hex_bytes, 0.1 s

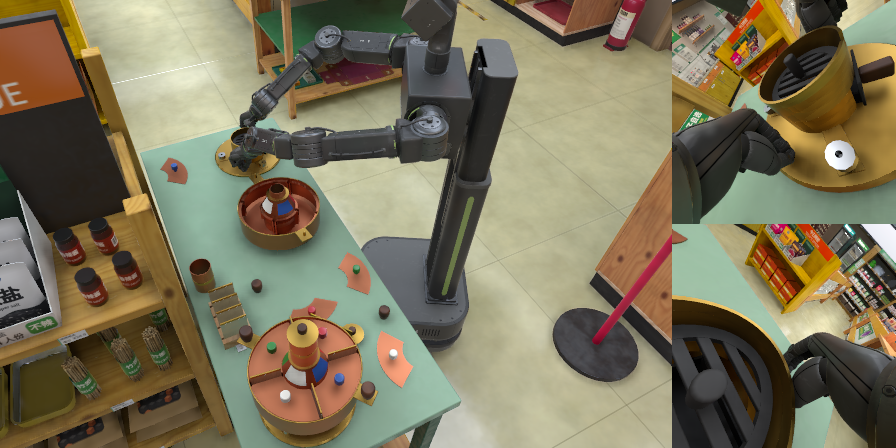R -303 1140 1494, 0 100 1, -71 -1 71, 17, tips 11 25 104, 20 52 104, 6 57 105, -8 36 47, -18 35 43. L -302 1148 1313, -1 100 0, 84 1 -54, 0, tips 12 -36 103, 16 -41 105, 6 -38 104, -8 -36 47, -18 -35 43. Base. Camera 1170, 1 74 68, 100 -1 0

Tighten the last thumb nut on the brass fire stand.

8047FF801800800800C278008008008008008008008008008008008008008008007FB800801800800800FFF800800800800800800800800800800800800800800800800800800
